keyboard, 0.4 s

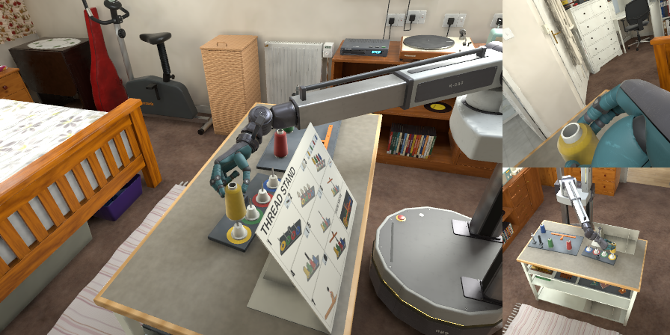R -88 529 633, 14 49 -86, -98 -2 -17, 38, tips 15 21 122, 23 73 123, 6 73 123, -8 29 64, -17 31 56. Base. Camera 703, -5 59 81, 100 8 0

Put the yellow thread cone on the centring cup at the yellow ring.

> a1 f40 x15
